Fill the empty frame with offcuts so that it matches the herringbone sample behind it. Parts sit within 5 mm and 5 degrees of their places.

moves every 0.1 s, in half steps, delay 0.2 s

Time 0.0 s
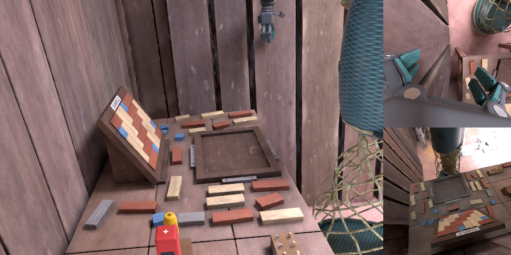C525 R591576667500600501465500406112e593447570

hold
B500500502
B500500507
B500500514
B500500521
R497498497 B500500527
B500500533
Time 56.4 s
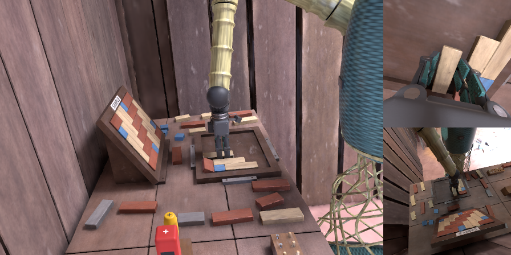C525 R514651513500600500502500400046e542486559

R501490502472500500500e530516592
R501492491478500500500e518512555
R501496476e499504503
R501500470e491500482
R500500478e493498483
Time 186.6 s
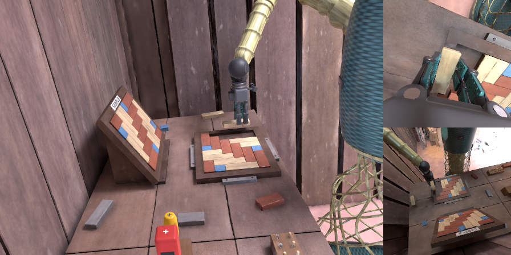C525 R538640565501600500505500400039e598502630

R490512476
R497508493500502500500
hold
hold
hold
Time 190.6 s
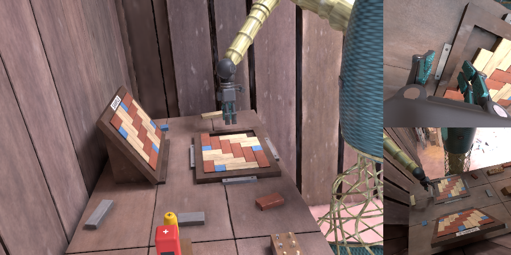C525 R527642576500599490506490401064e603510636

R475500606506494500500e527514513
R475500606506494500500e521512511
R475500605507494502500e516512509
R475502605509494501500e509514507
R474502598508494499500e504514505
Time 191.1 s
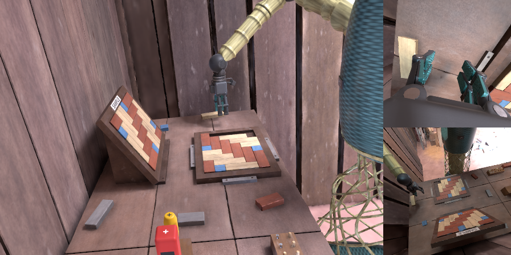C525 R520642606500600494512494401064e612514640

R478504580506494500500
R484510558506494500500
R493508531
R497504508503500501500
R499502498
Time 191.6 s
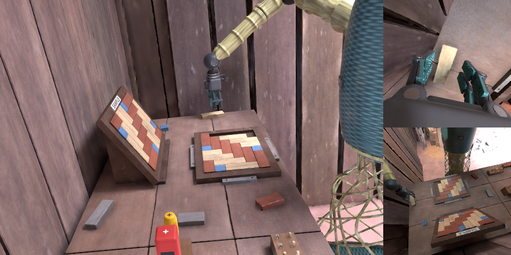C525 R515644628501600499518499402064e613518642

hold
hold
hold
R503518497500500500488
R504538494
R503538497
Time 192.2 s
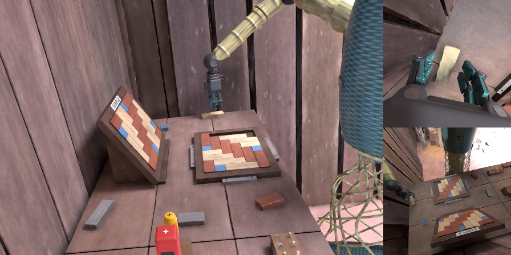C525 R514645628500600500518500402064e612518641

R502526499
R502512499
Re503506503
hold
R499498498500502500460
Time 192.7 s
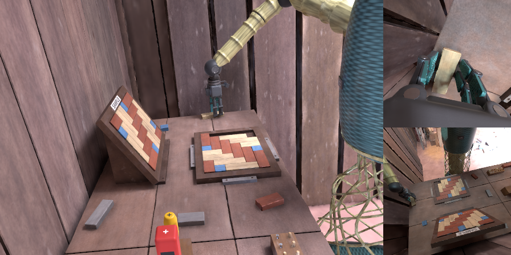C525 R515653628500600500518500402052e609520641

R499498498500502500460
R499498498500500500460
R500498500501500502460
hold
hold
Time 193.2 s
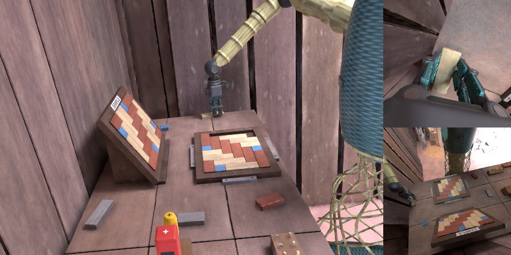C525 R515652628500600500517500401039e609521641

hold
hold
hold
R499486498
R500470496
R503448481
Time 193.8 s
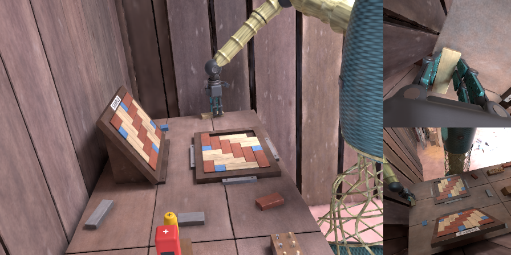C525 R515652628500600500517500401039e609521641

R507438463e522474500
R508454432501504497500e504474494
R512480405499506498500e482478488
R513494392499506498500e472474483
R516498393500506500500e467476481
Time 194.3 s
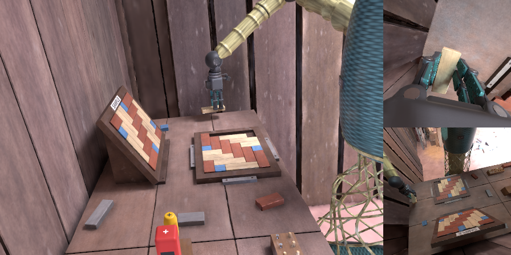C525 R516640617500600500515500401039e613515641

R516498393500508500500e461478479
R515498391497508499500e456478475
R515500391497506499500e452478472
R515500391498506501500e446480467
R514498393500506500500e443482464
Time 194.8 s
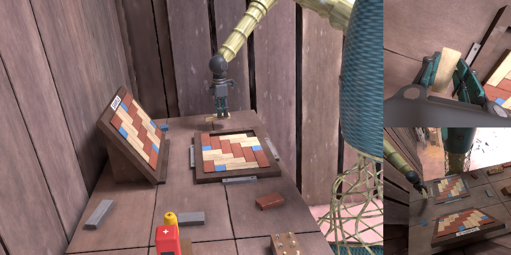C525 R520640587500600501508501400039e603508635

R512498399500506500500e442484463
R511504418498506501500e450490466
R509508441497504499500e463496476
R505508468e479504489
R503506490498502501500
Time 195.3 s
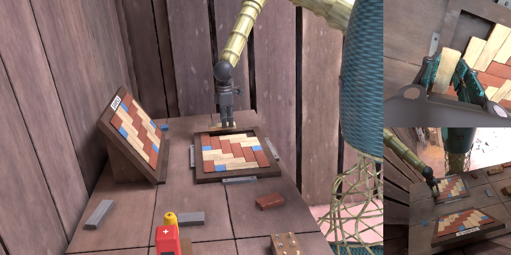C525 R523641561500600501503501400039e587503625

hold
R500500500
hold
hold
hold
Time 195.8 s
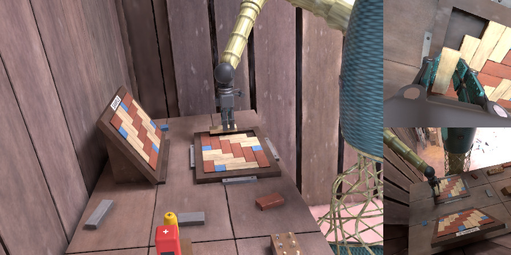C525 R524642559500600499501499400039e584503624

hold
R499504498
R499510498503498501500
R499512498
R501510497
R499504498
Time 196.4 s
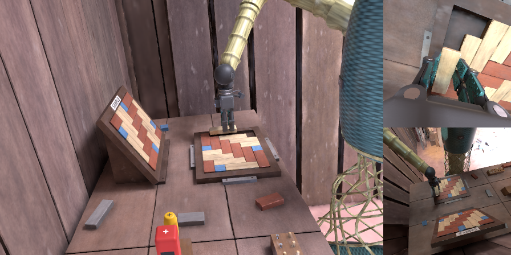C525 R523644558499600501502501400039e583504623

hold
hold
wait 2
R500502500
R500506500
R500510500
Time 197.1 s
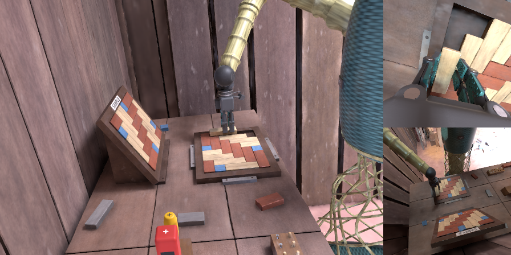C525 R523645558499600501502501400039e582504622

R497508499
R495508498
R497508499
R497508499
hold
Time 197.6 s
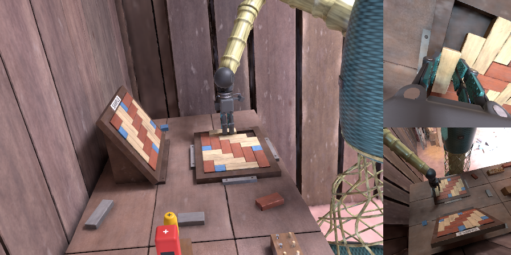C525 R523647558500600501502501400039e580505622

R496502500
hold
hold
R496500500500500500510
R496500500500500500507
hold
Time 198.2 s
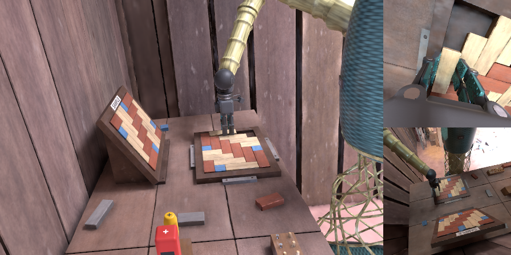C525 R523648558500600501502501400039e580506622

hold
R500496500500500500506
R494480502e514496507
R484464508500500500512
R456470524
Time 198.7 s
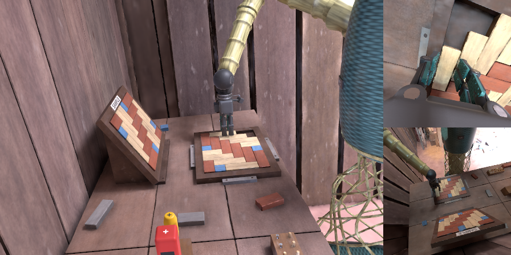C525 R522648558500600501502501400046e579506621

R427484538500498500506e493506498
R412496543500496500500e484520498
R409500549e479524495
R410500550500498500500e476526492
R411500548501496502500e473528491
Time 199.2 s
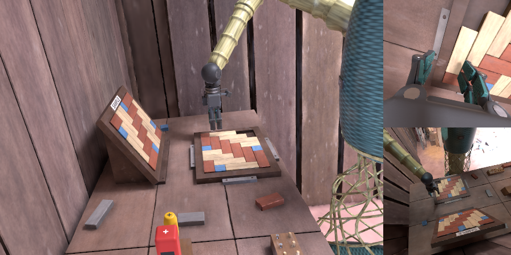C525 R508642566500600500504500400064e580506622

R408500545501496502500e470528488
R409500547e466528483
R409500547501498502500e466532483
R409500547501496502500e462534480
R409500549e459538478
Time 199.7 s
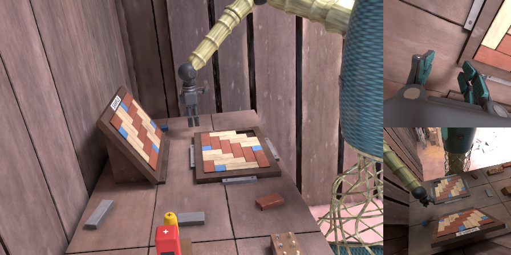C525 R483642580500600500506500400064e572514619

R409502549501498502500e458542476
R412502545503496501500e456540470
R416502544e456538466
R431506533501498502500e463540472
R454510525501498502500
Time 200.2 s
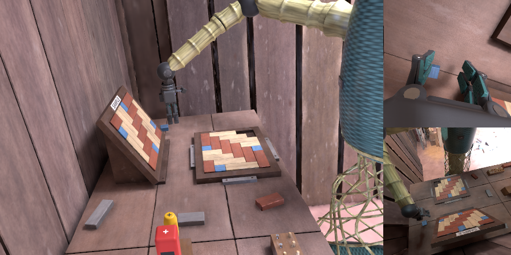C525 R458642593501600499509499400064e561525613

R477510513
R493506503
hold
R501500497
hold
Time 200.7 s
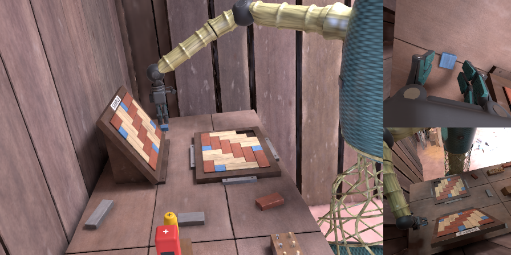C525 R447645599501600499511499401064e554533608

hold
hold
R506518498500498500487
R510538498500496500500
R508540499500496500500
